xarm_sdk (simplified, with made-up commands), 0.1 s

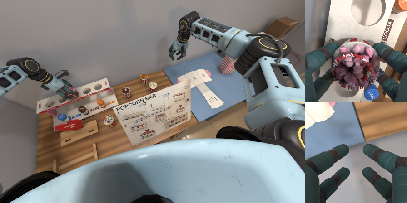R 648 -289 240, 26 -1 -97, 11 99 2, 17, tips 19 -17 131, 19 17 131, -19 17 131, -19 -17 131. L 560 390 170, 7 -14 -99, -89 -46 0, 42, tips 19 29 130, 19 -30 131, -19 -30 131, -19 29 131. Base. Head -13 62. Camera 118 -14 685, 46 -11 -88, -22 -97 0
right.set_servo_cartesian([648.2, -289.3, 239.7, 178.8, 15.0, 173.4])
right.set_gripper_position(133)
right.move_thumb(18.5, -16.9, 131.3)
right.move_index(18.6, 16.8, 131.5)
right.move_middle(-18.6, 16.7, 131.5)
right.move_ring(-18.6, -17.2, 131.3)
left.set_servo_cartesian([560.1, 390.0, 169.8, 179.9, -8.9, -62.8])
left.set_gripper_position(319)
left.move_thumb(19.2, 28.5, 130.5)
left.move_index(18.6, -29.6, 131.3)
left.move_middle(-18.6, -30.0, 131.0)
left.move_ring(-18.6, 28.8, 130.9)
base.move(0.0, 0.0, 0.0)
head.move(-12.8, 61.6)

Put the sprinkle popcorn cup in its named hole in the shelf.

right.set_servo_cartesian([647.9, -289.3, 239.6, 178.8, 15.0, 173.4])
right.set_gripper_position(136)
right.move_thumb(18.5, -17.2, 131.5)
right.move_index(18.6, 16.9, 131.4)
right.move_middle(-18.6, 16.8, 131.4)
right.move_ring(-18.6, -17.3, 131.2)
left.set_servo_cartesian([559.9, 390.0, 159.1, 180.1, -8.9, -62.7])
left.set_gripper_position(209)
left.move_thumb(19.0, 20.9, 128.8)
left.move_index(18.6, -16.3, 128.4)
left.move_middle(-18.6, -17.7, 128.2)
left.move_ring(-18.6, 15.9, 128.1)
